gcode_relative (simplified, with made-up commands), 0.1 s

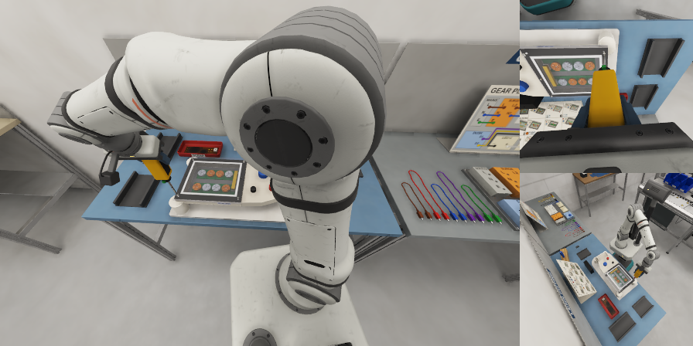R 390 390 266, 42 -4 -91, 12 99 1, 42. Base. Head -8 51. Camera -1 139 641, 62 -9 -78, -14 -99 0

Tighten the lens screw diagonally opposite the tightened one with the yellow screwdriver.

G91 G1 X0.4 Y0.4 Z-1.7 A0.0 B0.0 C0.0 S32.0
